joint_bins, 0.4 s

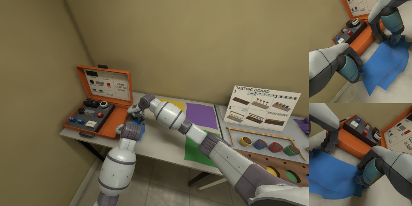R joints 50 17 -51 89 50 -66 -19, 658 105 834, 0 -1 -100, 39 92 -1, 32, tips 21 31 153, 30 84 154, 6 84 154. L joints 11 6 -21 123 -31 -104 60, 502 162 836, -1 0 -100, -65 -76 0, 33, tips 21 -32 153, 30 -84 155, 6 -86 155. Torso joints 543. Base. Head -5 45. Camera 143 -7 1524, 70 -6 -71, -9 -100 0

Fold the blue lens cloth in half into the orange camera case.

132 134 132 140 133 118 133 70 128 128 128 128 128 128 128 128 128 134 126 122 139 123 111 123 69 128 128 128 128 128 128 128 128 127 128 128 128 128 128 128
